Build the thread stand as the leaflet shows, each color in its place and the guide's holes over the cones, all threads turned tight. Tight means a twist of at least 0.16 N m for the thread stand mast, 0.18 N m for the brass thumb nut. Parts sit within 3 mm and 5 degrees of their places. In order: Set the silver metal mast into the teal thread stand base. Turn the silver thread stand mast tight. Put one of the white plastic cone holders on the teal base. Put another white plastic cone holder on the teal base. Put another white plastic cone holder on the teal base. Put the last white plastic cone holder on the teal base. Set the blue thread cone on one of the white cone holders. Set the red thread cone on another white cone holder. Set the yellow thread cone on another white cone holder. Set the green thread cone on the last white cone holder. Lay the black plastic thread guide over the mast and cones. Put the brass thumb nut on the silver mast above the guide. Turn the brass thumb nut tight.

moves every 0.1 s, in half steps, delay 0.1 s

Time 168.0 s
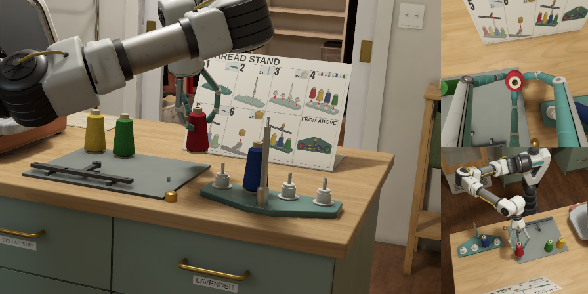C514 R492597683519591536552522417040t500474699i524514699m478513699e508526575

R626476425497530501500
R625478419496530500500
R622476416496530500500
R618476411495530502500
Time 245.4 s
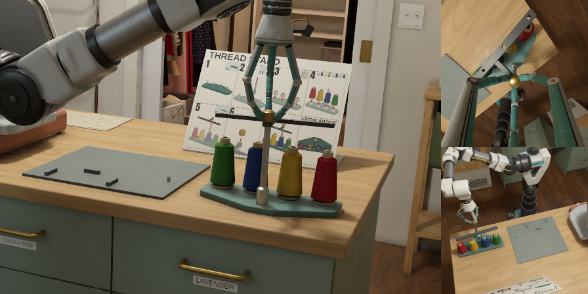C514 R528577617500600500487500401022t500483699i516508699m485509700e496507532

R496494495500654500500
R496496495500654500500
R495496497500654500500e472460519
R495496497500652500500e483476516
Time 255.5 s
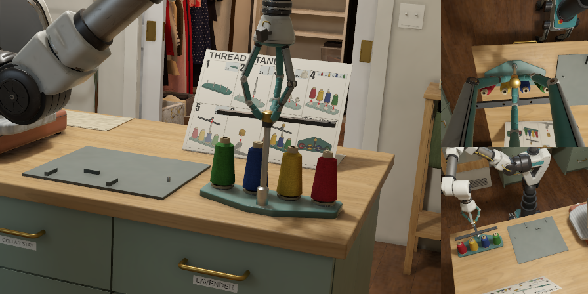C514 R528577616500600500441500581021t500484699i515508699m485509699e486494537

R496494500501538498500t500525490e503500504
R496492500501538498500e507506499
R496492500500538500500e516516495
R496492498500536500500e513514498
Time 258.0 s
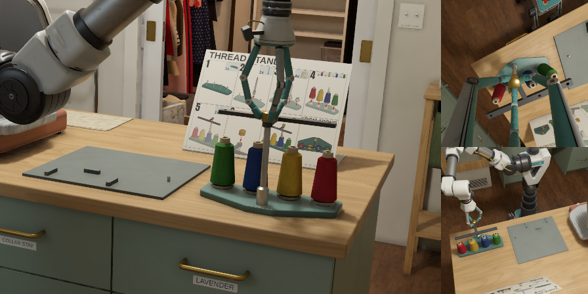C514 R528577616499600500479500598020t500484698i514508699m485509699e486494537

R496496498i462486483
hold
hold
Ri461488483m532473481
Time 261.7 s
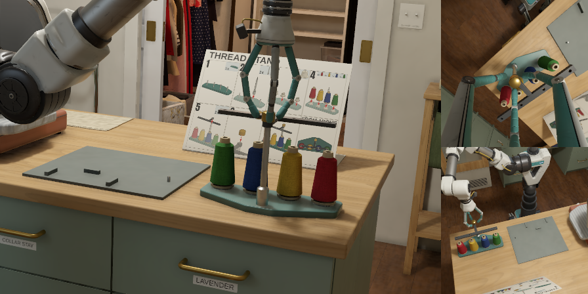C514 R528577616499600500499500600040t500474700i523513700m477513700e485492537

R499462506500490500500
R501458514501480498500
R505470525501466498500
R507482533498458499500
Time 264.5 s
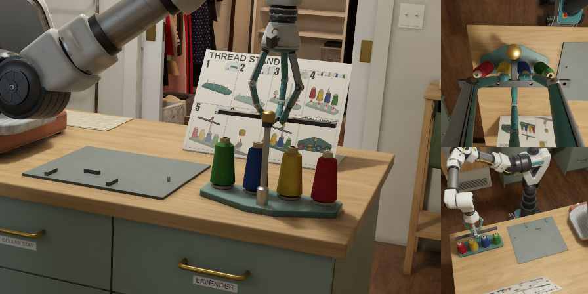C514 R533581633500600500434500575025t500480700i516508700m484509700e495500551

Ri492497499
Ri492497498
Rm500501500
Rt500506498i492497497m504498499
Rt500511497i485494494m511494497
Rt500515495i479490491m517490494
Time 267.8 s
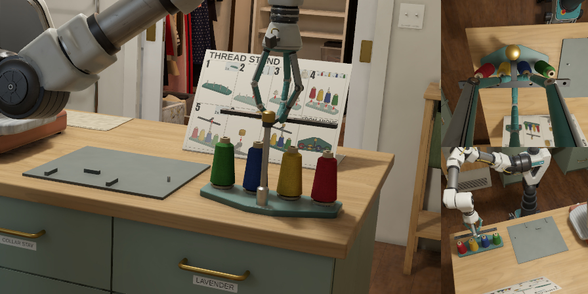C514 R534581632500600500439500579020t500485699i513506700m484510699e495500551

Rt500498500i501500500m498500500
Rt500498500i501500500m498501500
Rt500494500i504503499m495503500
Rt500489500i510507498m494503500
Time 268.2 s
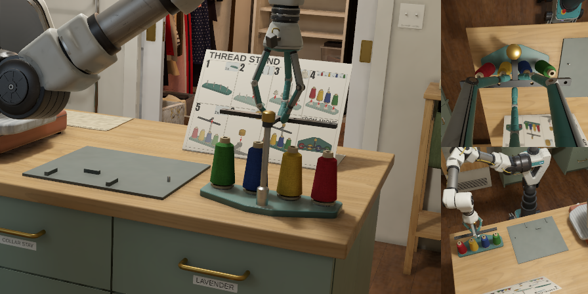C514 R534581632500600500439500579026t500482699i516507701m482511699e495500551

Rt500489500i509508498m496502500
Rt500497500i504504499m500499500
R496490498t500496500i503503500m496502500
R496478498t500492501i507504501m491505501
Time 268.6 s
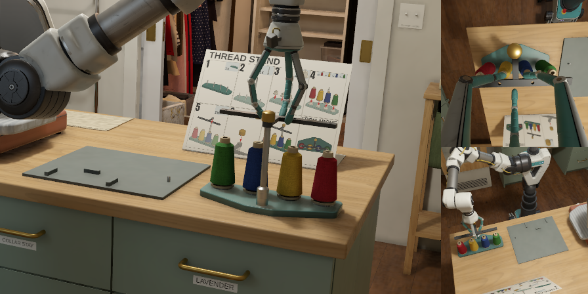C514 R534581633501600500439500579043t500472699i525514699m477513699e495500551

R493456496501500498500t500493501
R488432493502500496500i504502500
R472414485507500488500t500499500
R457402475514500478500
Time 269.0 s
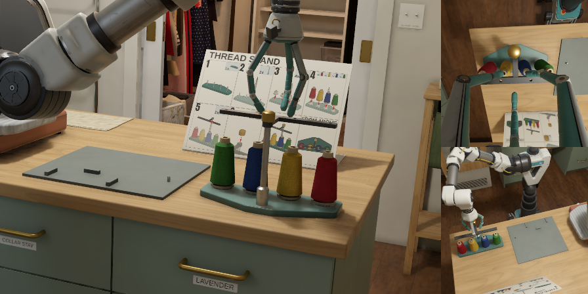C514 R534575632501600501439500579060t500464700i531518699m469518700e493498551

R441406462521500470500
R433416455523500465500e452484381
R433432455522500467500e465506384
R438444460520500467500e472516396
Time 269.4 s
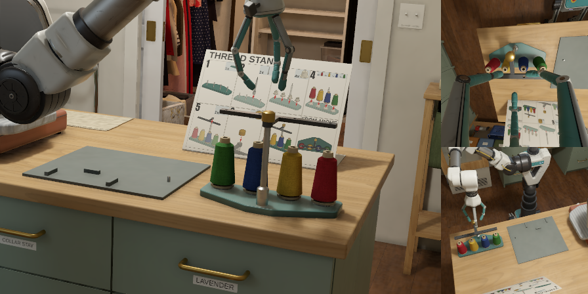C514 R527561628517598511439502579060t500463700i531518699m468518700e485493537

R451458469516500474500
R463468476512500482500
R476480485
hold
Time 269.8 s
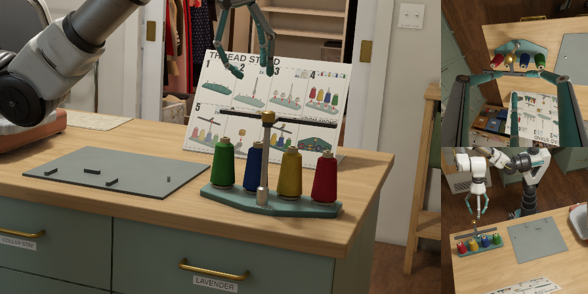C514 R520554624530593519440503580060t500463700i531518699m468518700e480494523

R495494497501500498500
hold
hold
hold
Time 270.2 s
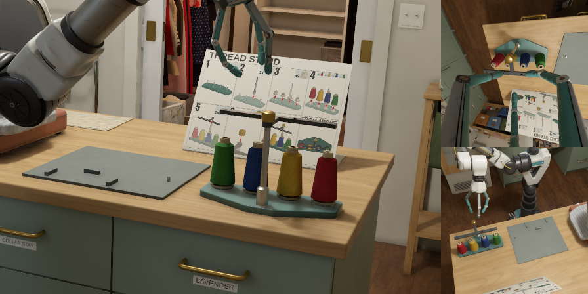C514 R520554623532593520440503580060t500463700i531518699m468518700e479494521

hold
hold
hold
hold
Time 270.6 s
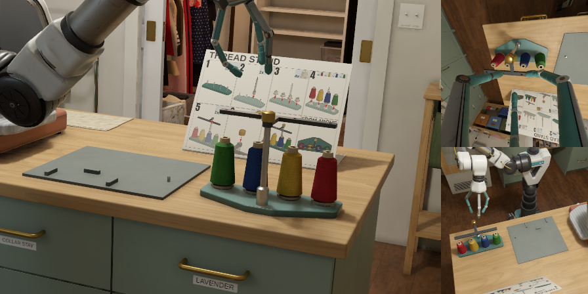C514 R520554623532593520440503580060t500463700i531518699m468518700e479494521

hold
hold
hold
hold
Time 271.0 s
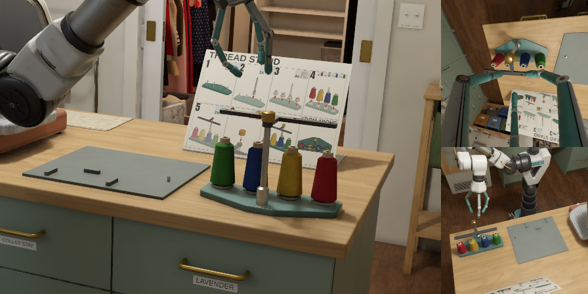C514 R520554623532593520440503580060t500463700i531518699m468518700e479494521

done
